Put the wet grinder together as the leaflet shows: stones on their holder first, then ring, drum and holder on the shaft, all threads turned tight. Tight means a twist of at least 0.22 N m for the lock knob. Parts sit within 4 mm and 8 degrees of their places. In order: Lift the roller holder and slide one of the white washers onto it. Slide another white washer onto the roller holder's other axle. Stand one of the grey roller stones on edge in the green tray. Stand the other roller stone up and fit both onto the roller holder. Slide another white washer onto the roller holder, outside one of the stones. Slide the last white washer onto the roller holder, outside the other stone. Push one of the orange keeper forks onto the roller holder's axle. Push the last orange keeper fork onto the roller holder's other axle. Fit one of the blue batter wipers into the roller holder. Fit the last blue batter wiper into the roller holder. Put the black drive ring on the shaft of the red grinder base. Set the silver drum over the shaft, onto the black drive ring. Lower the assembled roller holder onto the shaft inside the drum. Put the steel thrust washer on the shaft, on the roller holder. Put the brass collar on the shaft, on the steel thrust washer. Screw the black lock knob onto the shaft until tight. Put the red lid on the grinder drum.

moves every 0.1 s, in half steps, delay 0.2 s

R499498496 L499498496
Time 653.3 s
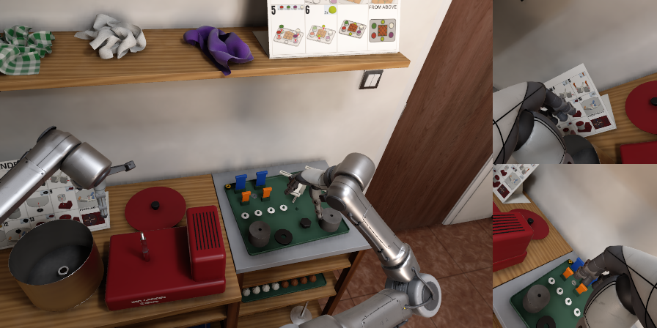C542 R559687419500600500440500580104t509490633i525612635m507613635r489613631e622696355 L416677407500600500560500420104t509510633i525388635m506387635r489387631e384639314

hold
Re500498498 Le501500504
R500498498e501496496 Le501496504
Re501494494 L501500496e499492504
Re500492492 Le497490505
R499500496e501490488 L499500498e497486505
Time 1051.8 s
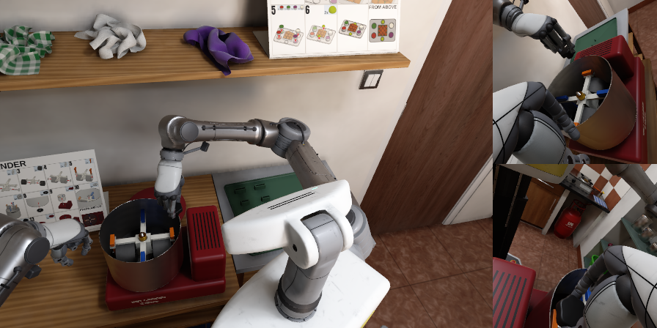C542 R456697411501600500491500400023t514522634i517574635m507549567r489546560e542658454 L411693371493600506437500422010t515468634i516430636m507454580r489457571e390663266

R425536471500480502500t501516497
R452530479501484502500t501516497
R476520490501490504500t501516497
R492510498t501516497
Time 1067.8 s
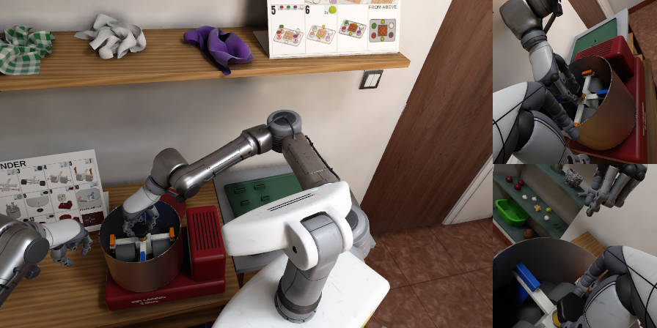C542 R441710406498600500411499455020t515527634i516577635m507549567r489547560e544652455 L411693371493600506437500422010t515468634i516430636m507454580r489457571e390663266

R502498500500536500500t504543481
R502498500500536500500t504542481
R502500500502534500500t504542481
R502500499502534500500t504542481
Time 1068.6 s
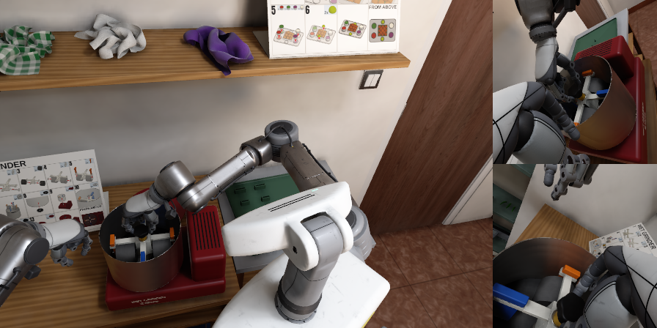C542 R441710406499600500400499506020t515527634i516577635m507549567r489547560e542661454 L411693371493600506437500422010t515468634i516430636m507454580r489457571e390663266

R502500500500532500500t504543481
R502500500500528498500t504543481
R502500500500518498500t504543481
Rt504543481
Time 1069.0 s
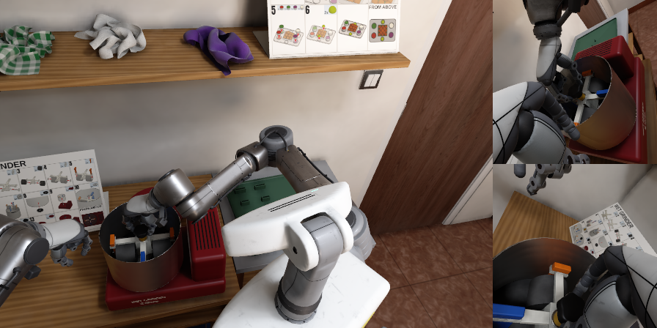C542 R441710405499600500404499529020t515527634i516577635m507549567r489547560e538664452 L411693371493600506437500422010t515468634i516430636m507454580r489457571e390663266

R502500500500502500500t504543481
Rt504543481e496496499
Rt504543481
Rt504543481
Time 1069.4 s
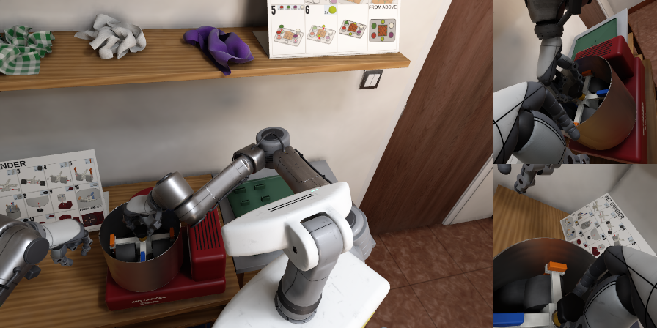C542 R441710405499600500406499533020t515527634i516577635m507549567r489547560e537664452 L411693371493600506437500422010t515468634i516430636m507454580r489457571e390663266

Rt504543481
R502500500500506500500t504543481
R502500500500518500500t504543481
R502500500502528500500t504543481
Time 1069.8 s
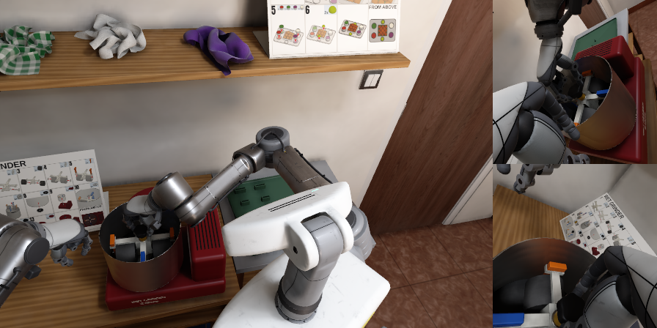C542 R441710405499600500406499535020t515527634i516577635m507549567r489547560e536664452 L411693371493600506437500422010t515468634i516430636m507454580r489457571e390663266

R502500500502532499500t504543481
R502500500500534498500t504543481
R502500500500536500500t504543481
R502500500500536500500t504543481e465502483
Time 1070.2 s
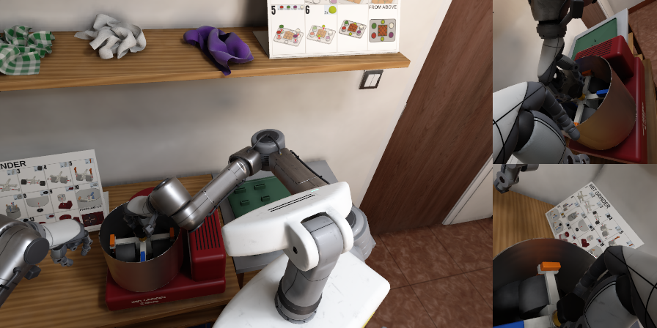C542 R441710405499600501415498552020t515527634i516577635m507549567r489547560e531666449 L411693371493600506437500422010t515468634i516430636m507454580r489457571e390663266

R502500500500536498500t504543481
R502500500500536498500t504543481
R502498500502534499500t504543481e465494483
R502500499502532499500t504543481e468476488
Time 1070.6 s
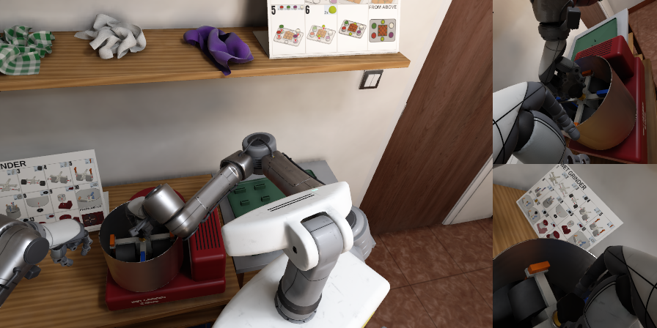C542 R441710405499600501434499576020t515527634i516577635m507549567r489547560e524667446 L411693371493600506437500422010t515468634i516430636m507454580r489457571e390663266

R502500500500530500500t504543481e468464488
R502498500500520500500t504543481
Rt504543481
Rt504543481
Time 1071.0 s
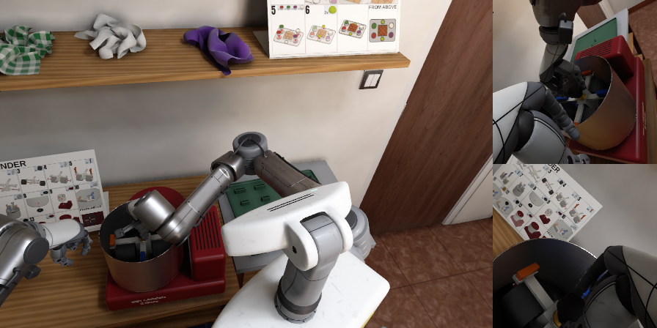C542 R441711405499600501451498587020t515527634i516577635m507549567r489547560e519662444 L411693371493600506437500422010t515468634i516430636m507454580r489457571e390663266

Rt504543481
Rt503539485i506460483
Rt501519495i503481495
Rt500499500i499500500
Ri498501500
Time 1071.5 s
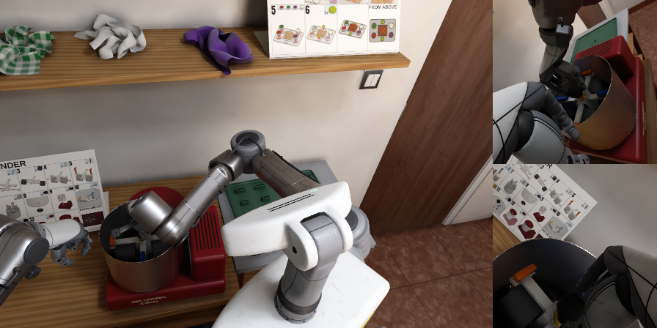C542 R441710405499600502452498588020t515526634i518577635m507549567r489547560e518662444 L411693371493600506437500422010t515468634i516430636m507454580r489457571e390663266

Ri499501500
Rt500501500i500501500
Rt500500499i500502500
Rt499496499i500506500m500499502r500499502
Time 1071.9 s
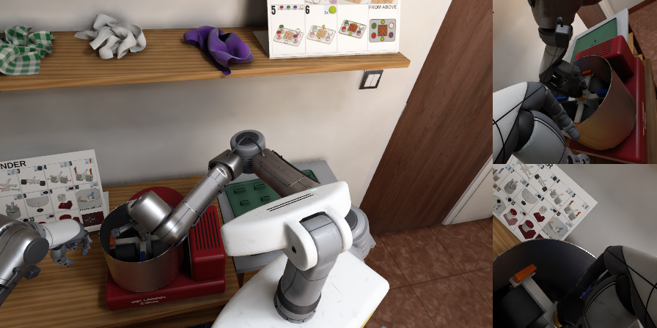C542 R441710405499600502451498587025t514523634i516580635m507548567r489547560e518662444 L411693371493600506437500422010t515468634i516430636m507454580r489457571e390663266

Rt499491499i500508500m500499506r500498505
Rt499493500i500506500m500499509r500499506
Rt499497501i500502500m500499508r500499506
R504500499500484500500t500501501i500499500m500500506r500499505
R504500499500462500500i500498500m500500504r500498504
